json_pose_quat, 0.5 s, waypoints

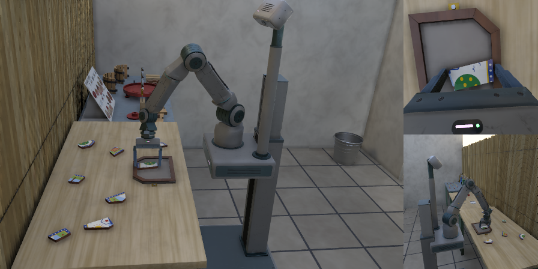R 464 139 32, 0 34 -94, 100 2 1, 102. Base. Camera 467 1766 895, -14 -91 -40, -99 13 6
{"arm": {"position": [0.464, 0.139, 0.032], "rotation": [0.121, -0.689, -0.703, -0.126], "gripper": 0.102}, "base": [0.000, 0.000, 0.000]}

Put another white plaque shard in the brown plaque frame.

{"arm": {"position": [0.472, 0.134, 0.048], "rotation": [0.082, -0.688, -0.710, -0.126], "gripper": 0.107}}
